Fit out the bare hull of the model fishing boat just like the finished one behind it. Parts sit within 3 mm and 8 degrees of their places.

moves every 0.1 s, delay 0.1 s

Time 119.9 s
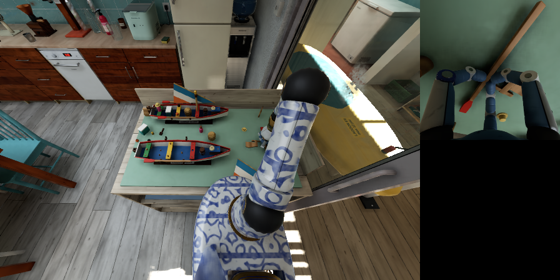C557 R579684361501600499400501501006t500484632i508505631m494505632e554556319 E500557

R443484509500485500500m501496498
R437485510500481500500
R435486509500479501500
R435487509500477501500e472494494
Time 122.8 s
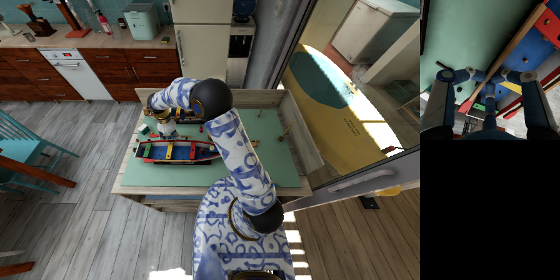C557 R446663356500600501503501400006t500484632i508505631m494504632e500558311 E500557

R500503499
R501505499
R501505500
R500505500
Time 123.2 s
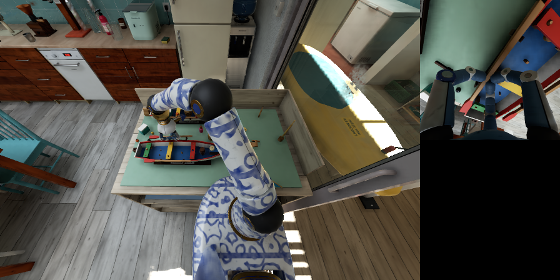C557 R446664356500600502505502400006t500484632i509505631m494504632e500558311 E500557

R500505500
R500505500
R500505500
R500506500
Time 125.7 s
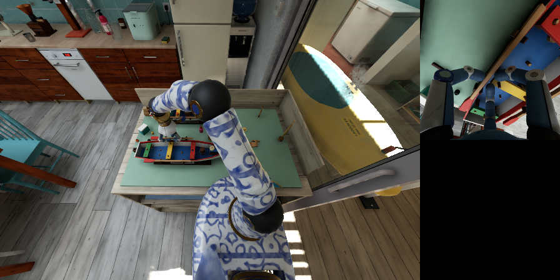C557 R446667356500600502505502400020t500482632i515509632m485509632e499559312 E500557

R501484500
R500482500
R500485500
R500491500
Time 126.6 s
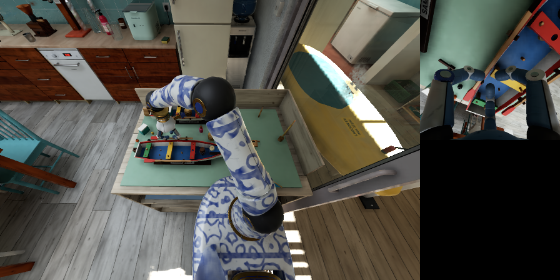C557 R446659356500600502505502400021t500482632i516509632m484509632e501556310 E500557

Rt500464516i534520517m466519517
Rt500449512i548527512m453527512
Rt500456504i542524503m458524503
Rt500470498i526515497m474515497
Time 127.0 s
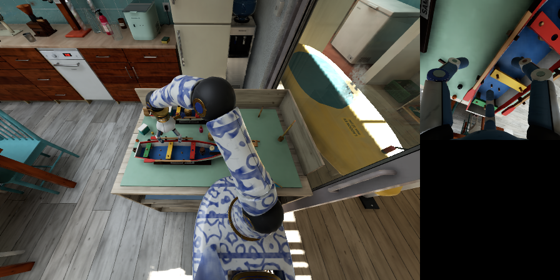C557 R446659356500600502505502400106t500439650i553531650m447531650e501556310 E500557

hold
hold
hold
hold
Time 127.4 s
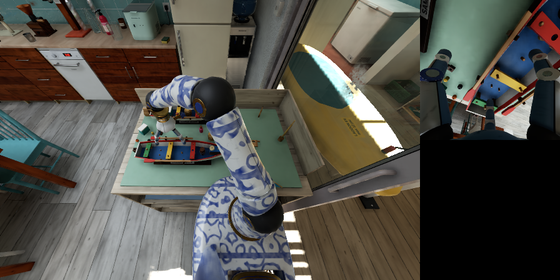C557 R446659356500600502505502400142t500419647i571541647m430541647e501556310 E500557

R506494501500504501500t500509500i495497500m505497500
R515490504500509502500t500513500i490494500m510494500
R531493507500521504500i490494500m510494500
R543498510499533506500t500508500i490495500m510494500
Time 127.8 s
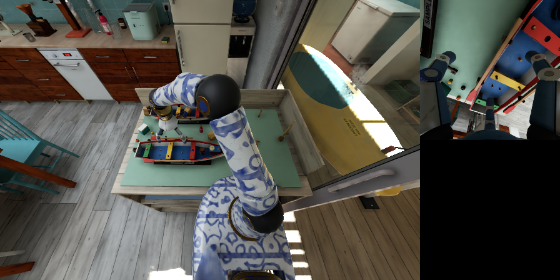C557 R450657357498600502495502400129t500429647i563536647m437537647e504554309 E500557

R547502511498541508500t500506500i490495500m510494500
R547504512497545508500i490494500m510494500
R544504510495547508500t500505500i490494500m510494500
R541503509494547509500t500506500i490494500m510494500
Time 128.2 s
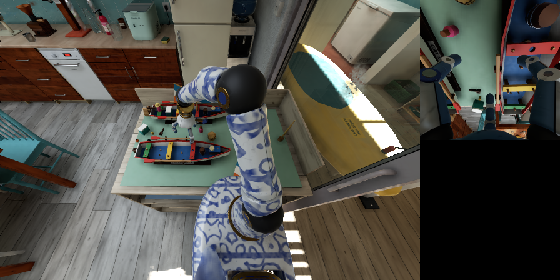C557 R470658362488599503438495422106t500436647i552530647m448530647e514548307 E500557

R539503508493546509500t500507500i490494500m510494500e516494497
R537503507491545509500t500508500i490494500m510495500
R536504506490545509500t500509500i496498500m504498500
R535503506489545509500t500509500i496498500m504498500
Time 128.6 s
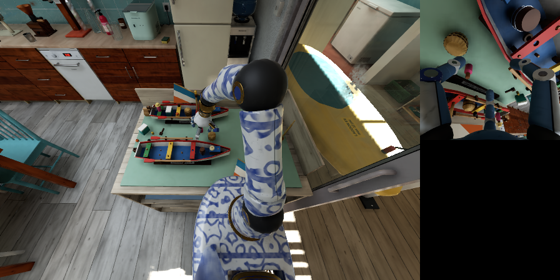C557 R486659365477597503404478481083t500444647i541523647m460523647e522545306 E500557

R535503504488545509500t500509500
R534503503486544509500t500499500i499499500m501499500
R534503503485544509500t500503499i493496499m507496499
R534504503484543510500i499499500m501500500
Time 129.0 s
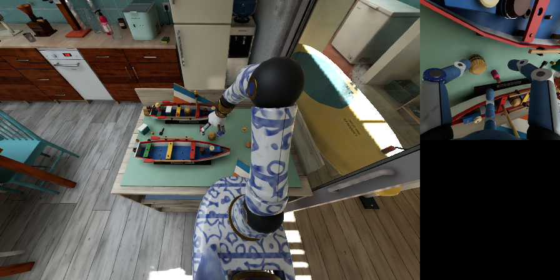C557 R501661367466594504418469548076t500451647i539522647m462522647e530544306 E500557

R534503502483543510500i498499500m502499500
R534503501481543510500t500506499i496498499m504498499
R534503500480542510500t500503500i502501500m498501500e511505508
R535504499479541510500e511507509
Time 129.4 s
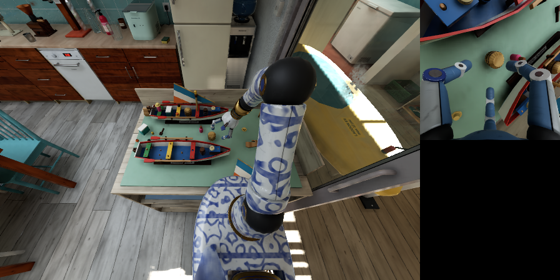C557 R515662368456590505470480593066t500456646i534520646m466520646e536545309 E500557

R535503498478540510500t500499501e513508510
R535503497477540510500e515509511
R536504497476539510500e516510512
R538505496475539511500e517512513
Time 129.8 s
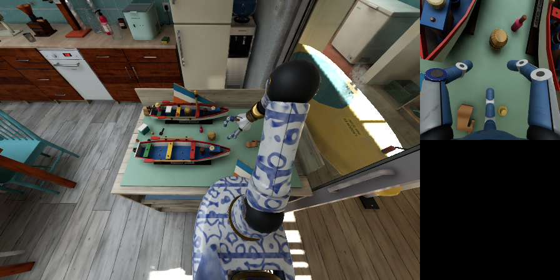C557 R530663367446584506530513594071t500456647i538522647m463522646e542548313 E500557

R540504494473538511500
R541504493472537511500
R543504493472536510500
R546505493472534510500
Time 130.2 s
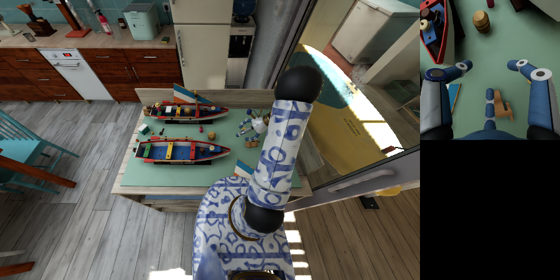C557 R547665365437577507568552552071t500456647i538522647m463522647e550554319 E500557

R545506492474530510500
R541508493477525508500
R528511495485516505500
R516513497492508503500
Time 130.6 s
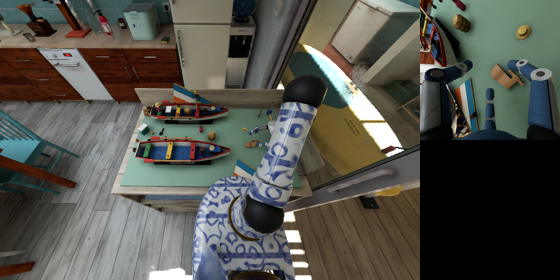C557 R565668362430571507572570499071t500456647i538522647m463522647e560564324 E500557

R506508499497503501500
R502503500
hold
hold
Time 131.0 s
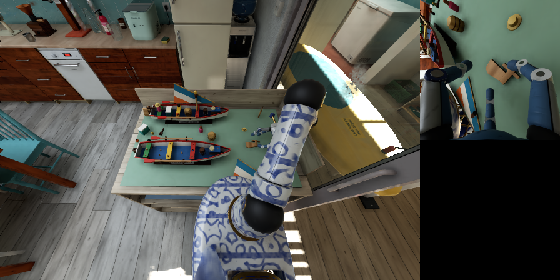C557 R567671361429570507570571493071t500456647i538522647m463522647e564568326 E500557

hold
R502505500t500501500i499499500m501499500
R504511500500500499500t500505499i494497499m506497499
R504515501t500502500i498499500m502499500
R500515500t500503500i497498500m503498500
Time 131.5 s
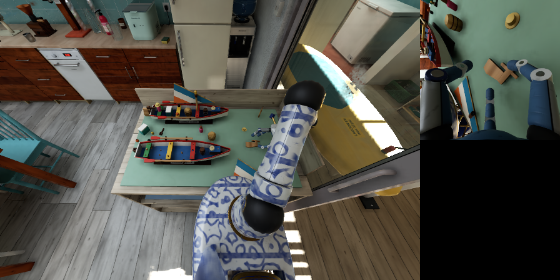C557 R568673361430571507571571493068t500457647i537521646m464521646e565569327 E500557

R497514500t500500501i501500500m499500500
R496513500
R498508500
R499502500
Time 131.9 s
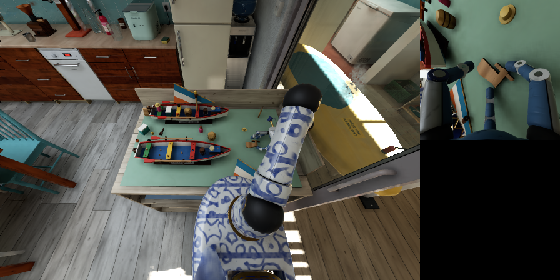C557 R568679362430571507571570493064t500459647i535520646m465520646e566573329 E500557

Rt500500499
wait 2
R500500500
R500501500
hold
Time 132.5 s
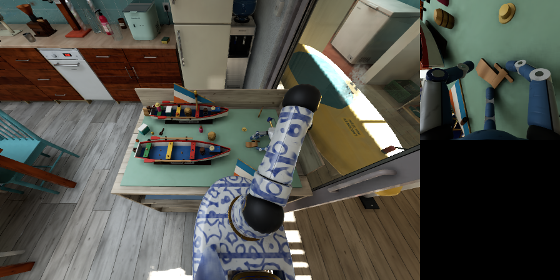C557 R567680362430571507571570493065t500459646i535520646m465520646e566573329 E500557

hold
R500503500t500502501i498499501m502500501
R500506500t500508500i493497500m507497500e498505504
Rt500512500i490495500m510496500
Rt500512500i488497500m511497501
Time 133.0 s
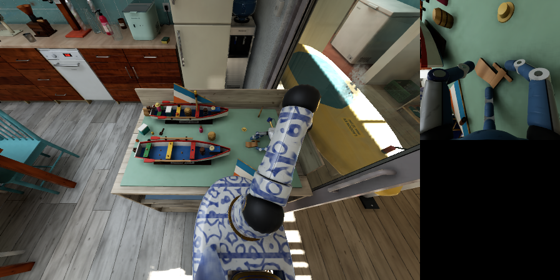C557 R568681362430571507571570493061t500462647i535517646m465517646e566574330 E500557

Rt500505500i489497500m510498501
R499502500t500505500i500503500m500504500
Rt500502499i495501499m505501499
Rt500505498i490498497m509499497
Rt500504498m510498498
